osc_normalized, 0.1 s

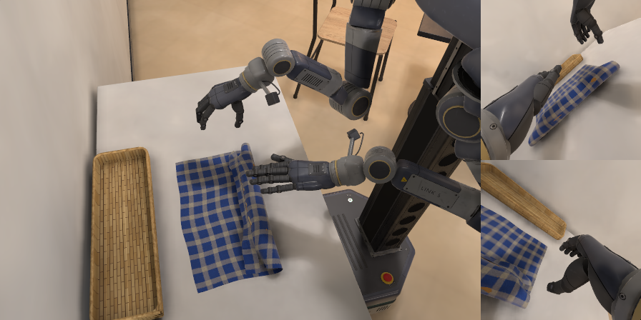R 495 -104 124, 17 0 -99, 98 -5 17, 78, tips 15 0 124, 21 93 126, 4 93 126, -13 93 122, -27 95 107. L 378 106 86, 42 -14 -90, -85 28 -44, 27, tips 57 -104 74, 26 -138 104, 4 -154 102, -18 -144 97, -39 -120 89. Base. Camera 606 608 904, -14 -59 -79, -97 23 0

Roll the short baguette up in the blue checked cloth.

[0.000, 0.000, 0.000, 0.000, 0.000, 0.000, -0.63, 0.000, 0.000, 0.000, 0.000, 0.000, 0.000, 0.000, 0.000, 0.000, 0.000, 0.000, 0.000, 0.000, 0.000, 0.000, 0.011, -0.002, -0.086, 0.000, 0.000, 0.000, 0.42, 0.000, 0.000, 0.000, 0.000, 0.000, 0.000, 0.000, 0.000, 0.000, 0.000, 0.000, 0.000, 0.000, 0.000, 0.000, 0.000, 0.000, 0.000]
